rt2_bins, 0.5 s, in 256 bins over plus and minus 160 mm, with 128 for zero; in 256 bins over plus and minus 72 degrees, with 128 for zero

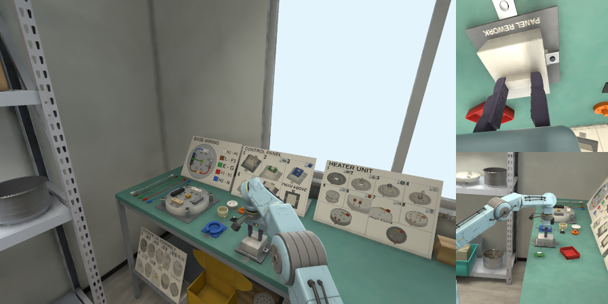R 713 252 910, 1 0 -100, 38 93 0, 31. Base. Camera 31 204 1474, 93 20 -31, 21 -98 0

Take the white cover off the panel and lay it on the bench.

0 128 128 139 128 128 128 254 128 128 128
